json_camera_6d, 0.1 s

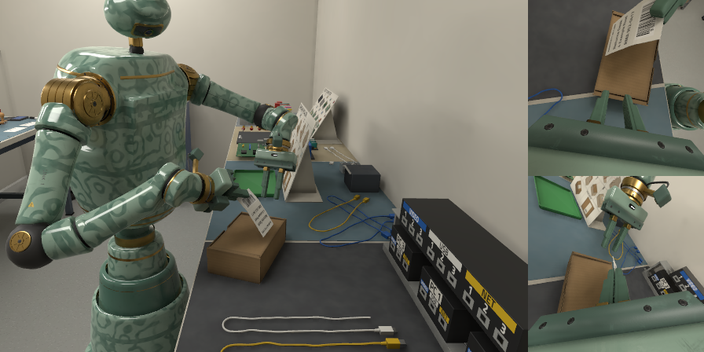R -52 47 929, 64 14 75, 67 -58 -46, 0. L 18 50 1050, -16 98 -13, -95 -12 30, 26. Base. Camera 1340, 2 -94 -34
{"right": {"position": [-0.052, 0.047, 0.929], "rotation": [-0.375, -0.803, 0.463, 0.669, -0.580, -0.464], "gripper": 0.000}, "left": {"position": [0.018, 0.050, 1.050], "rotation": [-0.275, -0.167, -0.947, -0.948, -0.118, 0.297], "gripper": 0.026}, "base": [0.000, 0.000, 0.000]}

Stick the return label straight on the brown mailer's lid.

{"right": {"position": [-0.052, 0.046, 0.929], "rotation": [-0.374, -0.803, 0.463, 0.670, -0.580, -0.464], "gripper": 0.000}, "left": {"position": [0.018, 0.050, 1.049], "rotation": [-0.275, -0.167, -0.947, -0.948, -0.116, 0.296], "gripper": 0.026}, "base": [0.000, 0.000, 0.000]}
